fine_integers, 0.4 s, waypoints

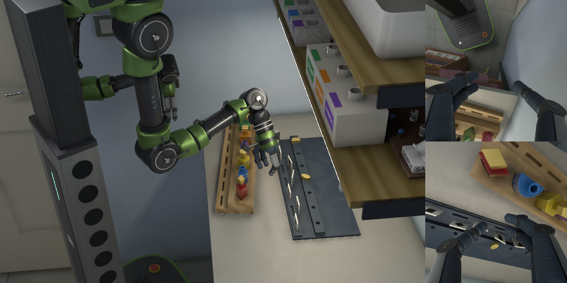R 427 -277 929, 5 3 -100, 6 100 4, 29, tips 0 -23 145, 12 23 146, -12 22 146. L 335 191 939, 0 1 -100, 38 93 1, 60, tips 0 39 145, 12 -38 146, -12 -38 146. Base. Camera -474 -1446 2108, 42 69 -59, 84 -55 -5
42663,-27724,92882,888,30886,531,2865,0,-2334,14504,1151,2265,14624,-1152,2217,14641,33471,19084,93922,-6004,-30820,-91,5962,0,3884,14527,1151,-3787,14645,-1151,-3787,14645,0,0,0

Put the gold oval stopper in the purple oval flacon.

50900,-28982,90057,8239,30012,241,2853,0,-2343,14500,1151,2278,14618,-1152,2240,14639,33477,19087,93910,-6004,-30820,-88,5996,0,3957,14511,1152,-3824,14648,-1151,-3824,14648,-9,-3,0
